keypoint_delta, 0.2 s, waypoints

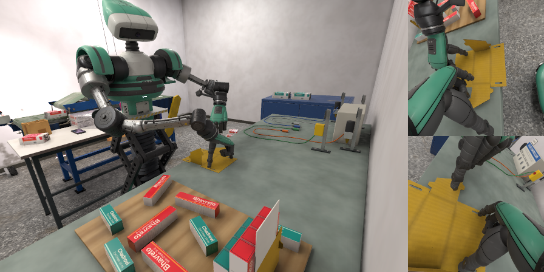R 53 365 722, 1 100 -1, 81 -1 58, 72, tips 15 -13 122, 15 104 124, 6 44 74, -10 40 66, -22 39 60. L 35 304 867, -3 98 19, 17 -18 97, 71, tips 15 13 123, 15 -104 124, 6 -43 74, -10 -40 66, -21 -39 60. Base. Camera 376, -2 33 94, 100 5 0

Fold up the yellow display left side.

R500512498507498508483501491t499505501i501487503m500500500r500500500l500500500 L518496519499500502499501502t501500501i500498500m500500500r499500500l500500500 B500500500
